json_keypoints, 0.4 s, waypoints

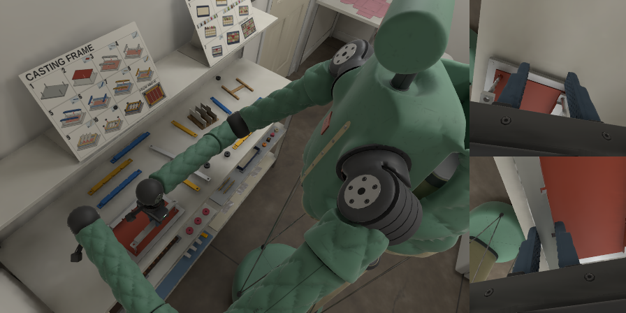R 645 103 915, 0 -1 -100, 90 -43 0, 20. L 791 252 935, 0 0 -100, 96 -28 0, 46. Base. Camera 389 625 2027, 1 -63 -78, -98 -15 12
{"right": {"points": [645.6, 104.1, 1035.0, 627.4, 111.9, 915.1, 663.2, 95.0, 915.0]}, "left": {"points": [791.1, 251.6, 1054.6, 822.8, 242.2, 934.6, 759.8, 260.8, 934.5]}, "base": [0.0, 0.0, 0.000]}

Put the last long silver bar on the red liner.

{"right": {"points": [644.7, 103.4, 1022.2, 635.7, 107.8, 902.2, 654.0, 98.9, 902.2]}, "left": {"points": [790.5, 251.1, 1055.0, 822.0, 241.4, 935.2, 760.0, 260.2, 934.9]}, "base": [0.2, 0.6, 0.001]}
